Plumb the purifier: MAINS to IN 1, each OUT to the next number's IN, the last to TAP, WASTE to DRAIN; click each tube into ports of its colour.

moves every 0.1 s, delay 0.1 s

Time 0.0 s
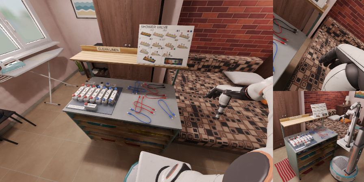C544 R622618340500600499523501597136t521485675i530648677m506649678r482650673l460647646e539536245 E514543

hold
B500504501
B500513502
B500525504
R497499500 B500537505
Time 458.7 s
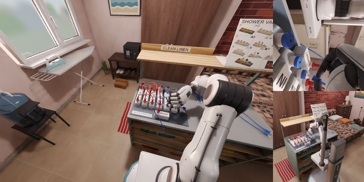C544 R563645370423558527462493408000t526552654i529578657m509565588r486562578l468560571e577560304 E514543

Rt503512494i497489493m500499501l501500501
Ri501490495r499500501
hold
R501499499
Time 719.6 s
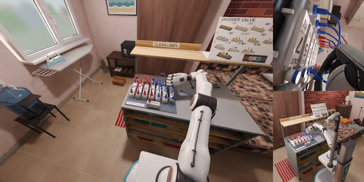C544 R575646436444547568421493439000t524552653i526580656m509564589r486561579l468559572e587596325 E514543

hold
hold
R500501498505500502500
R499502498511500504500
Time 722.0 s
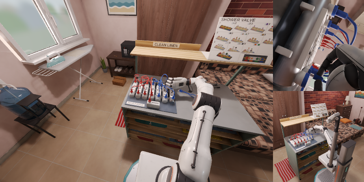C544 R574648436441529576421498439000t524553653i527580656m509564589r486561579l468559572e588594323 E514543

R497497502
R499503500500500500500
R500505499
R501505498
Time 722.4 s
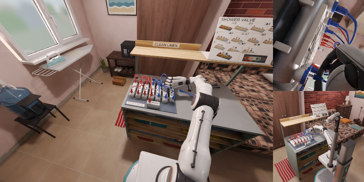C544 R573647437441529575421498439000t523553653i527580656m509564589r486561579l468559572e588594324 E514543

R501506498
R502506498
R502506498
R503507498
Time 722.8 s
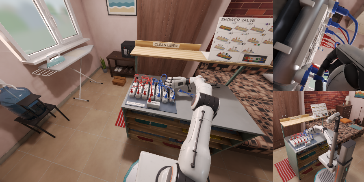C544 R573647437441529575421498439000t522553653i527581656m509564589r486561579l468559572e588594324 E514543

R503507498
R503507497
hold
hold
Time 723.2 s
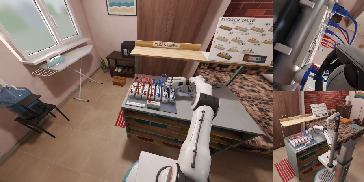C544 R574647437441529575421498439000t522553653i526581656m509564589r486561579l468559572e588594324 E514543

hold
R502504498499500501500
R503501497498500503500
R503498497497500504500
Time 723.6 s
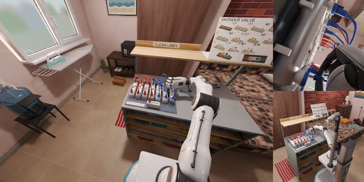C544 R574647436441529575421495439000t522553653i527580656m509564589r486561579l468559572e589595324 E514543

R501496497498500504500
R500498498499500502500
R500501498
R500504499
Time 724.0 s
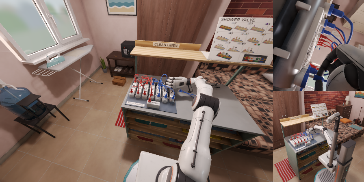C544 R574647435440529574421491439000t522553653i527580656m509564589r486561579l468559572e589596324 E514543

R500504499
R500505499
R501505498
R502505498
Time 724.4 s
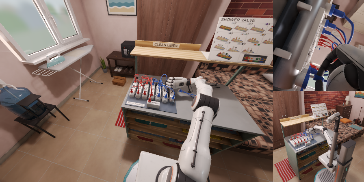C544 R574648436440529574421492439000t521553653i527580656m509564589r486561579l468559572e589596324 E514543

R502506498
R502506498
R502506497
hold
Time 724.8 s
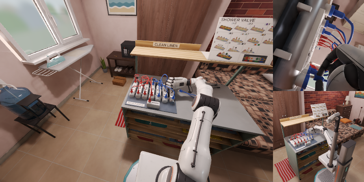C544 R575648435440529574421491439000t521553653i526581657m509564589r486561579l468559572e590596324 E514543

R502506498
hold
hold
R501507499
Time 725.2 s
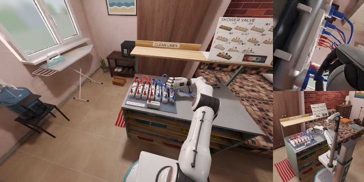C544 R575648435440529574421491439000t521553653i526581657m509564589r486561579l468559572e590596324 E514543

R500508500t506521489i504476486
hold
Rt507520490i504477487
hold
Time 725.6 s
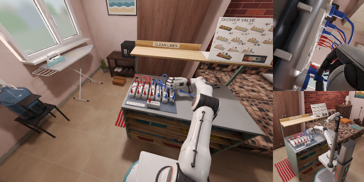C544 R575648435440529574421491439000t520554653i527581657m509564589r486561579l468559572e590596324 E514543

hold
Ri504478487
Rt507517492i504480488
R502507498t506515493i503481489
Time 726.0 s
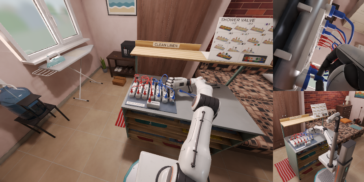C544 R575648435440529574421491439000t520554653i527581657m509564589r486561579l468559572e590596324 E514543

Rt506514494i502482490
R503506500t506513495i500483491
R502505501t506511496i498484491
R499503500
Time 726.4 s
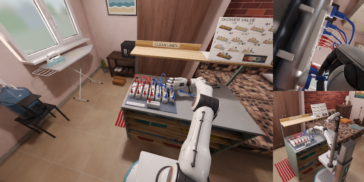C544 R575649435440529574421491439000t519554652i526581657m509564589r486561579l468559572e590597324 E514543

R498503499t507511496
R498503498
R499503497i503485492
R501503497
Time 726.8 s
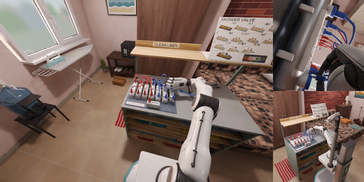C544 R575649435440529574421492439000t518554652i526580657m509564589r486561579l468559572e589596324 E514543

hold
R501503500t507511497
hold
R500504500
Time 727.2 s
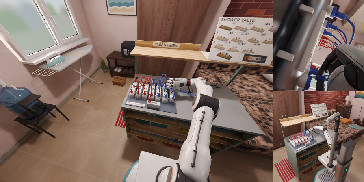C544 R575649435440529574421492439000t518554652i526581657m509564589r486561579l468559572e590597324 E514543

hold
R500504499
hold
hold
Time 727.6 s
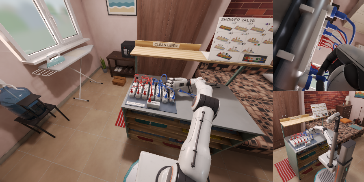C544 R575649435440529574421491439000t519554652i526581657m509564589r486561579l468559572e590597324 E514543

R500500500t507513495i503483491
R500497500t508515494i504482490
R499497501498499498500
R499497501496499496500i502482489
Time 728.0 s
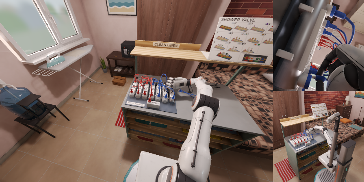C544 R575648435440530574421491439000t520554653i531579657m509564589r486561579l468559572e590597324 E514543

R498498501495500495500t506513494i495485491
R498498501495500495500t506512495i492487492
R498498501494499495500
R498499501494499495500t506512496i500486492
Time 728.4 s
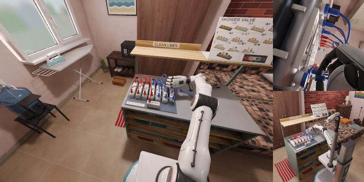C544 R574649436442541570421493439000t522558651i527573654m509564589r486561579l468559572e588598325 E514543

R499499501497500497500t503506498i501494497m500500499
Rt503508497i501492496
Rt504510496i502489495
Rt504512495i503487493
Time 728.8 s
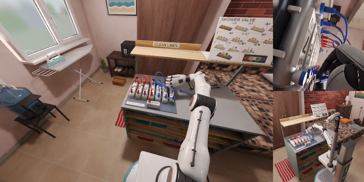C544 R574649436443545569421493439000t523558652i527573655m509564588r486561579l468559572e588598325 E514543

Rt504514494i503486492
Rm500500501
hold
Rt504514493
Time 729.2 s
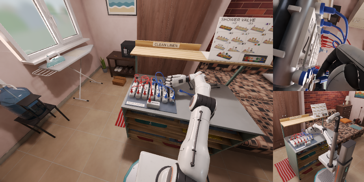C544 R574649436443545569421493439000t522559652i527573655m509564589r486561579l468559572e588598325 E514543

R500497501
R500496503
R500497502
hold
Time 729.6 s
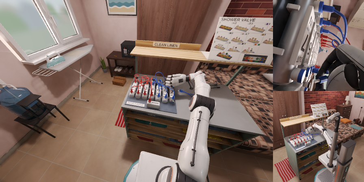C544 R574648437443545569421493439000t522559652i527573655m509564589r486561579l468559572e588600326 E514543

R500499499
hold
hold
R503497498
R507495497499500499500
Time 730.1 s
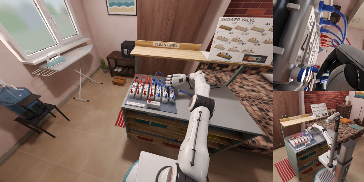C544 R575648438443545569421493439000t522559652i527573655m509564589r486561579l468559572e588600326 E514543

R511492495
R514491495499501499500
R516490494499501499500
R517490493499501499500
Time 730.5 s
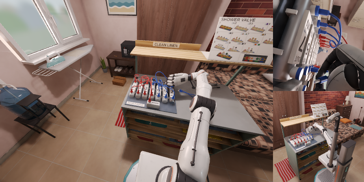C544 R579645436444546569421493440000t522559652i527573655m509564589r486561579l468559572e590601325 E514543

R517490492499501499500
R518491491498501499500
R517493490498501499500
R517495490498501499500
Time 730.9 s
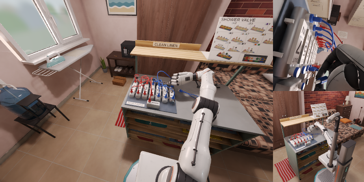C544 R588641433446549568419493441000t522559652i527573655m509564589r486561579l468559572e594603324 E514543

R518493489499502499500
R518494488499502499500
R517493488499501499500
R517496488498501499500
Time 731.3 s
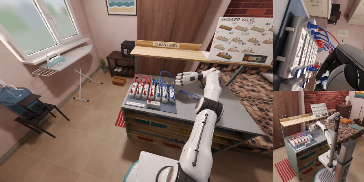C544 R596639429448551569418493443000t522559652i527573655m509564589r486561579l468559572e597602321 E514543

R516496488498502499500
R516497487498503499500
R515498486499503499500
R514499486499503499500
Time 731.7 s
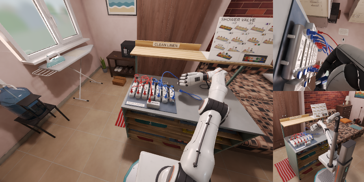C544 R603638425451553569416493446000t522559652i527573655m509564589r486561579l468559572e599599318 E514543

R513499487498503499500
R512499488498502499500
R509500490499501499500
R507499492499501499500
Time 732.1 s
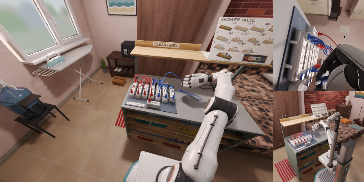C544 R609638419454555570414493449000t522559652i527573655m509564589r486561579l468559572e600593315 E514543

hold
hold
R498500499500500500500
hold
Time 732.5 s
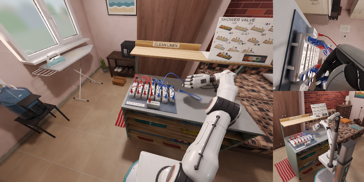C544 R611638418455556570414493450000t522559652i527573655m509564589r486561579l468559572e601591313 E514543

hold
hold
hold
hold
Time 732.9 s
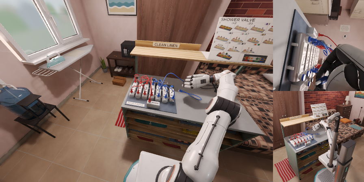C544 R611638418455556570413493450000t522559652i527573655m509564589r486561579l468559572e600591313 E514543

R499498499
hold
hold
hold
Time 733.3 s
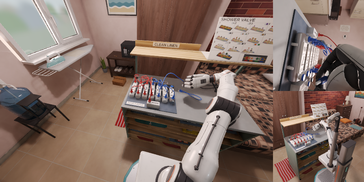C544 R611638418455556570413493450000t522559652i527573655m509564589r486561579l468559572e600591313 E514543

R500503496
R500507493499500499500
R501511490
R501513488499500499500
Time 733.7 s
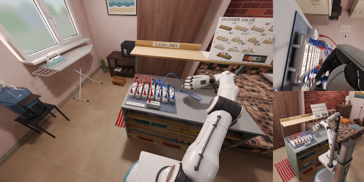C544 R611640416456556570413493450000t522559652i527573655m509564589r486561579l468559572e600590313 E514543

R502516486499500499500
R502516486499500498500
R501517486498499498500
R500517487497499498500
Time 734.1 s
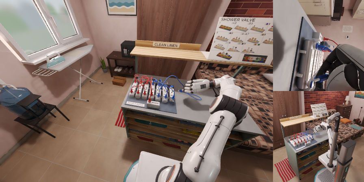C544 R612649410457558569413494450000t522559652i527573655m509564589r486561579l468559572e600585310 E514543

R499517488497499498500
R498517488497498498500
R498518488497498498500
R499518489497498498500
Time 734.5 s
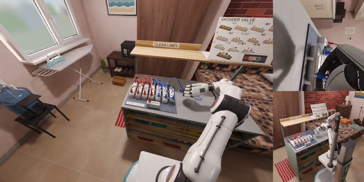C544 R612656405457561566414495449000t522559652i527573655m509564589r486561579l468559572e600584309 E514543

R499517490498498498500
R498517491498498498500
R498515493498499498500
R499512496498499498500
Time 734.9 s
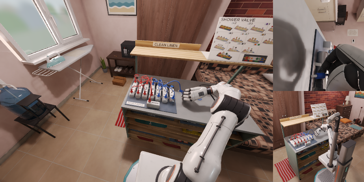C544 R612664401457565563415496447000t522559652i527573655m509564589r486561579l468559572e600584309 E514543

R499509498
R499507498499499499500
hold
hold
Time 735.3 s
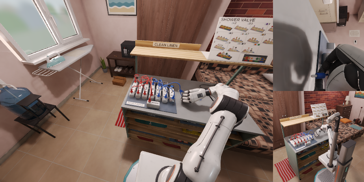C544 R612668400457566561416496446000t522559652i527573655m509564589r486561579l468559572e601585310 E514543

hold
R499502500
R499506500
R499506499
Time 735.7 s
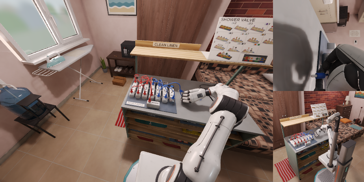C544 R612670400457566561416496446000t522559652i527573655m509564589r486561579l468559572e601586310 E514543

R500504499
R500502499
hold
hold
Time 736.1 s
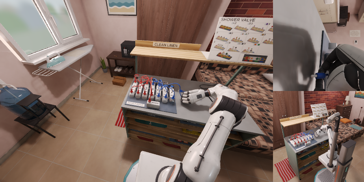C544 R612671400457566561416496446000t522559652i527573655m509564589r486561579l468559572e601587311 E514543

hold
Rt504507496i502493495m500500503r500499502l501499502
Rt502495500i499507499m500499506r500498506l501498504
Rt502486503i498516501m500498513r500495510l501497510
Rt501485504i497516502m500500509r500497511l501498506
Rt500490502i498511502m500500506
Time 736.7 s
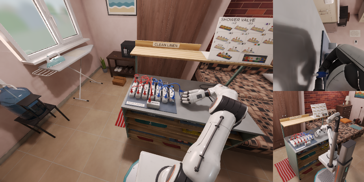C544 R612671400457566561416496446001t524550654i526584655m509562599r486557587l469556579e601587311 E514543

Rt500496500i499506501m499501507r500500503l501500502
Rm499500507r500500502
Rm499500507l500500503
Rm500500504
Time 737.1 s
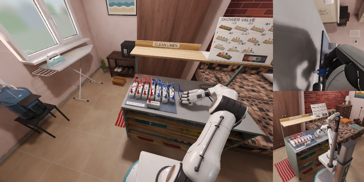C544 R612671400457566561416496446013t524543654i524593657m508562607r486557593l470556582e601587311 E514543

Ri500498499l500500502
Rm500500501
Ri500497499
Ri500496499m500499500
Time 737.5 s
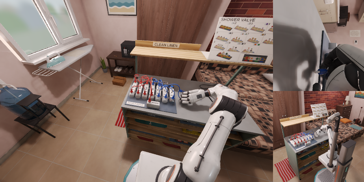C544 R612671400457566561416496446013t524543654i524593657m509562610r486557594l469556584e601587311 E514543

Rm500499499
R501498497500499500500
R502497495501498501500i500497499m500500499
R503497493502498502500m500501499
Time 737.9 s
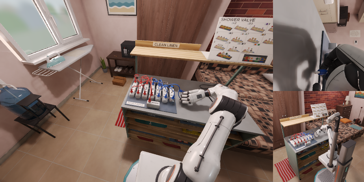C544 R612671400457566561417496445011t524543654i525590657m509560608r486557594l469556585e601587310 E514543

R504497492503498502500m500501499
R505496491503497502500m500502499
R505496491503497502500m500502499
R505496491503497502500i500499500m500501499
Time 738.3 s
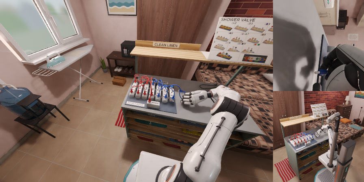C544 R614669397453563562418496442010t524543654i525589656m509561606r486557594l469556585e603588310 E514543

R505496492503497502500m500501499
R503497494502498501500
hold
Rm500499501
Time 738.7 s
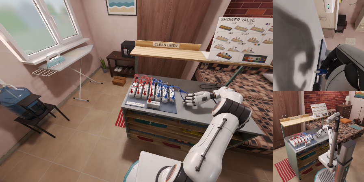C544 R616668394449559563421496439011t524543654i525589656m509563605r486557594l469556585e605589308 E514543

hold
Rt500497500i499502500
R499499499499498500500t499492500i498509500
R500499498498497500500t498487504i497517503
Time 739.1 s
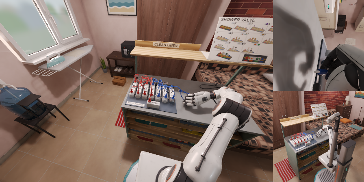C544 R616668394449559563421496439011t524543654i525589656m509562606r486557594l469556585e605589308 E514543

R500499498498497499500t495485513i495523514
R499498498498497499500t498486518i498511517
R499498499498497499500t499491514i500502511
R499498499497497499500i501499505
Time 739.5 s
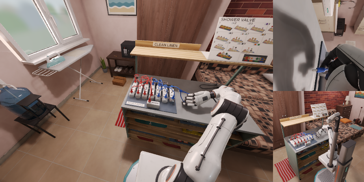C544 R616668393447561558424495435042t521524670i520612673m509562606r486557594l469556585e605592310 E514543

R499498498497497499500
R499498498498497499500t500498501
R500498498498497499500t501500500
R500498498498497499500
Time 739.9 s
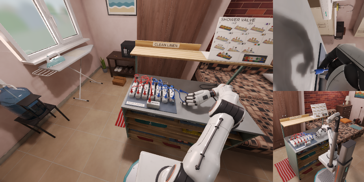C544 R616668392445564554426494433044t521521674i521612675m509562606r486557594l469556585e605594311 E514543

R499498498498497500500
R499498498497497500500
R500499498497497499500t498499500
R499499498498497499500
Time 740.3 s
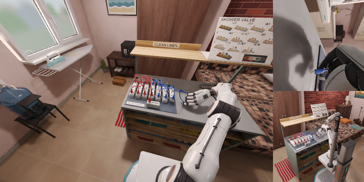C544 R616667391443567548430491429044t522522674i521612675m509562606r486557594l469556585e605599313 E514543

R498498497498497499500
R498499497498497499500
hold
hold
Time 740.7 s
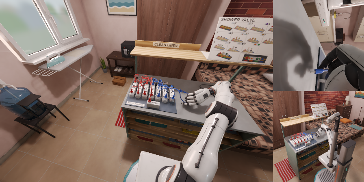C544 R616667390442569544433490427044t520521674i521612675m509562606r486557594l469556585e605601314 E514543

hold
hold
hold
R498497499502496497500t501503497i500494490
R496495498505492493500t502507490i502488481
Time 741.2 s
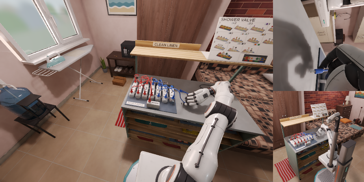C544 R616667390442569544433491426044t520521674i521612675m509562606r486557594l469556585e605601314 E514543

R494495497506491492500t503510481i503489483
R494496496505492492500t501505487i502490492
R495497496505491492500t501507490i500497498
R494497496506491492500t501509497i501495500
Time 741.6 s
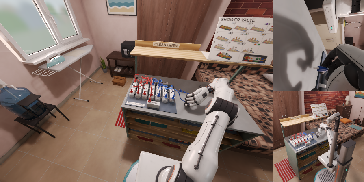C544 R614666389445572542445506417026t523532657i524596657m509562606r486557594l469556585e600591314 E514543

R495498495506491492500t500501500i500498499m500500499l501500500
R495497494505492492500t500502500i501494498m500500496r500501497l501500497
R495497494505492492500t501507496i502488496m500499495r500500496
R496498494505491492500t501511495m500500495r500500496l501501496
